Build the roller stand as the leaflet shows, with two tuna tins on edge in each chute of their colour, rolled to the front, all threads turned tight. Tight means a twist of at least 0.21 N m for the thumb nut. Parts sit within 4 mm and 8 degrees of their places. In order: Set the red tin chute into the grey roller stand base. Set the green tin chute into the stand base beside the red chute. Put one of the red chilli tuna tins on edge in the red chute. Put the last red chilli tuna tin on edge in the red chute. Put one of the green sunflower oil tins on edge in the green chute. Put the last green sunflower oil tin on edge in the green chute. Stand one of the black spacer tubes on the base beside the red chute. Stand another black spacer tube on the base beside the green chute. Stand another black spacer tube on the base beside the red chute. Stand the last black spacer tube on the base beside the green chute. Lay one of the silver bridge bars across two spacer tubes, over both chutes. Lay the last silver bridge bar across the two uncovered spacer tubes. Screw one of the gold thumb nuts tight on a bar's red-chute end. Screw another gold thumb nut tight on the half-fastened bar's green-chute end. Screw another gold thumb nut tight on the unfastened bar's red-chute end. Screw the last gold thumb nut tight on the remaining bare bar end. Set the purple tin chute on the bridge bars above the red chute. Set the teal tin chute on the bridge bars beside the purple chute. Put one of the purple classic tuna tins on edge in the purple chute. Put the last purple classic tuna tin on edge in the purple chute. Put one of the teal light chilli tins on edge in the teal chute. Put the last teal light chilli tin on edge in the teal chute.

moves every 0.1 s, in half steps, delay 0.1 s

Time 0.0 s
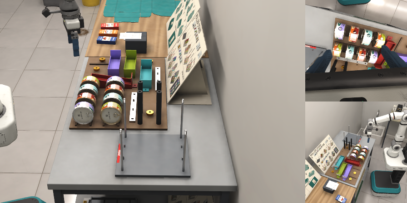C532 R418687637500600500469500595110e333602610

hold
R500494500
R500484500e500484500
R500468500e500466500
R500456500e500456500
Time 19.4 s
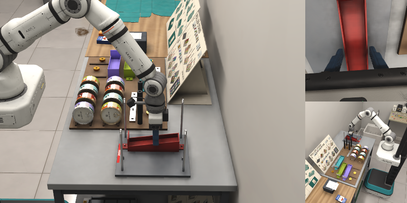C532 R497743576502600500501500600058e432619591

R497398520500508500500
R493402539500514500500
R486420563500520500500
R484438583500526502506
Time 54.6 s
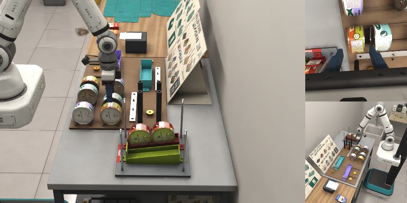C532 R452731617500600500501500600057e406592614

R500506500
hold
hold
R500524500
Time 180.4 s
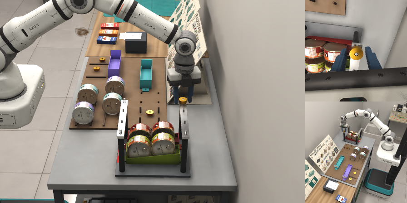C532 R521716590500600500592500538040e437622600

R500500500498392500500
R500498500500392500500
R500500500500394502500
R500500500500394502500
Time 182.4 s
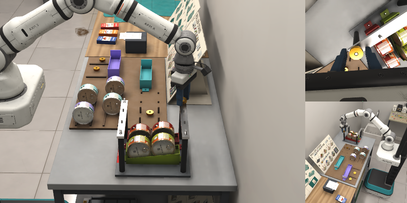C532 R521716590500600500455500411033e436622601

hold
R500498500
hold
R500498500500502500495
hold
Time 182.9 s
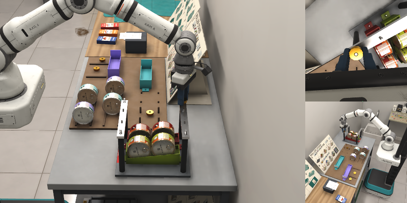C532 R521716590500600500453500412027e436622600

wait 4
R500496500
hold
hold
R500496500500544500500
R500496500500588500500
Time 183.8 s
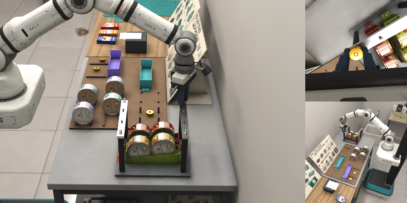C532 R521716590500600500442500419027e436622600

R500496500500604500500
R500496500500606500500
R500496500500608500500
R500496500500608500500
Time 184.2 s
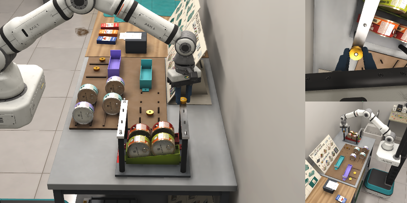C532 R521717590500600500401500484027e437622600

R500496500500606498500
R500496500500606498500
R500496500500606498500
R500496500500606498500
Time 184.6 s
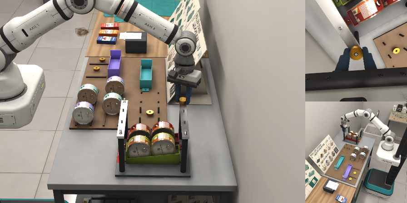C532 R521717590500600500420500560027e437622601

R500496500500606498500
R500496500500608500500
R500496500500608500500
R500496500500606498500
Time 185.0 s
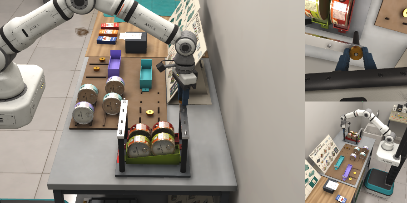C532 R521717590499600500487500599027e437622600

R500496500500606498500
R500496500500606498500
R500496500500606498500
R500496500500606498500
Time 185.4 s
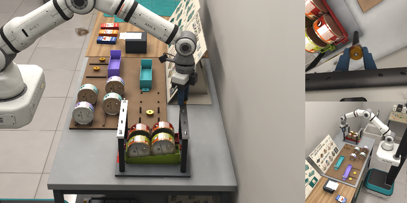C532 R521717590500600500562501578027e437622601

R500496500500608500500
R500496500500608498500
R500496500500606498500
R500496500500606498500
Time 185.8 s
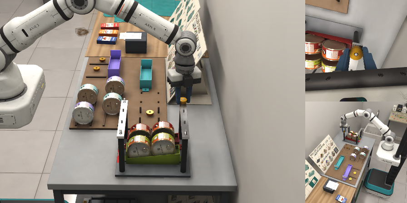C532 R521717590499600500599501510027e437622600

R500496500500606498500
R500496500500606498500
R500496500500608498500
R500496500500608498500
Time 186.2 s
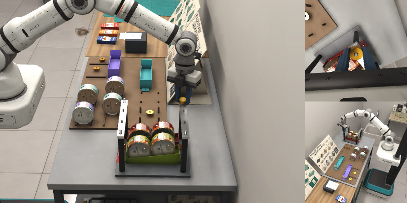C532 R521717590499600500576501435027e437622600

R500496500500606498500
R500496500500598498513
R500496500500556498500
R500496500500506498500
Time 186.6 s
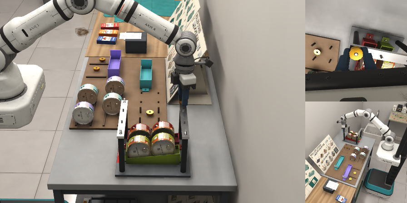C532 R521717590500600500523500403029e437622600

R498496500500456500500
R498502500500420500500
R500502500500406500500
R498500500500404500500
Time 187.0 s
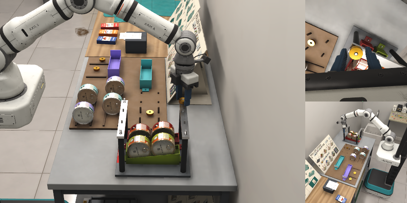C532 R521716590500600500566500425040e436622600

R498500500500402500500
R500500500500402500500
R500500500500404500500
R500500500498404500500
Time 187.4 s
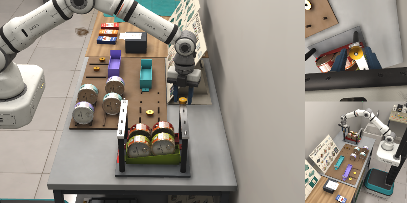C532 R521716590500600500599500488040e436622600

R498498500498404500500
R498498500500402502500
R500500500500402502500
R500500500500404500500
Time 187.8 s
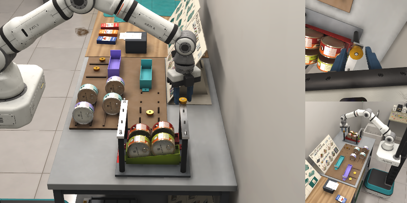C532 R521716590500600500582500557040e437622600

R500500500500404500500
R500498500500410500483
R500500500500450500500
R500500500500498500500
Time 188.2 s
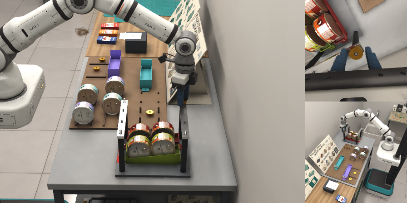C532 R521716590500600500537500593034e436622600

R498498500500544500500
R498498500500580500500
R500498500500594500500
R500498500500598500495
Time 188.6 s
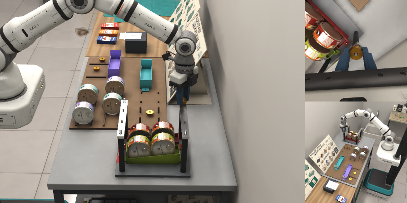C532 R521716590500600500576500565029e437622600

R498500500500480500500
hold
hold
hold
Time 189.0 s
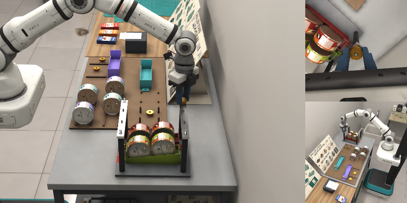C532 R521716590500600500570500571028e436622600

hold
R500500500500506500492
R500500498500510500500
R500500498500514500500
R500500498500516500500
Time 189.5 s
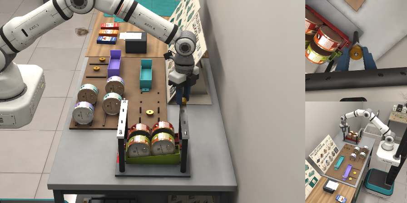C532 R521716590500600500573500569027e436622600

R500500498500514500500
R500500498500510500500
R500500498500508500500
R500500500500500500500
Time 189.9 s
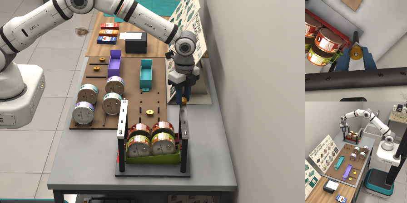C532 R521716590500600500577500564027e436622600

hold
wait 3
R500500500500500500513
hold
hold
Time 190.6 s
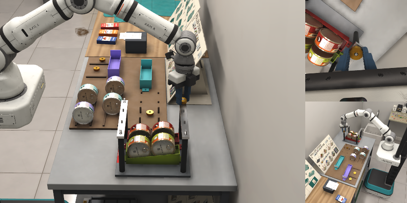C532 R521716590500600500577500564031e437622600

hold
hold
hold
R498478502500498500500
R492462507500496500500
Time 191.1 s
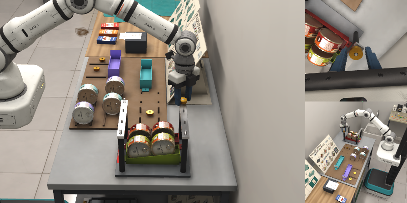C532 R521716590500600500576500564040e436621601

R480464525500488500500
R467480544500476500510
R458486559500468500500
R451488568500464500500
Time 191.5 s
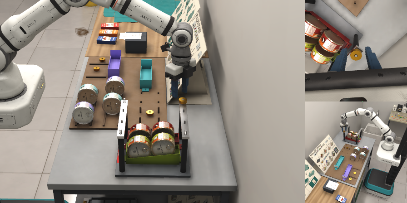C532 R516710597500600500568500574044e430613605

R449504570500462500500
R449528570500462500500
R452556564500466502500
R456576557500470502500
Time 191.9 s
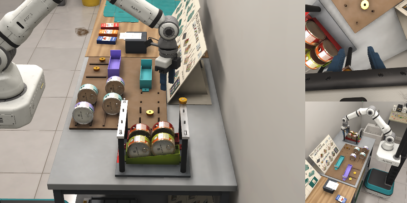C532 R503715613500600500542500591050e425607612

R461588551500472500500
R465592549502474500500
R465592547502476500500
R467586542500476500500
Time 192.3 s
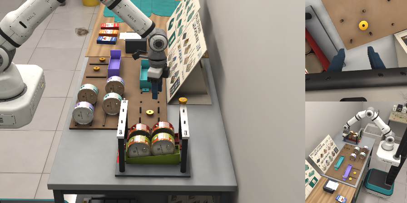C532 R496733623500600500525500597050e429612618

R472568534500482500500
R482546523500488500500
R491522511
R496508502500498500500
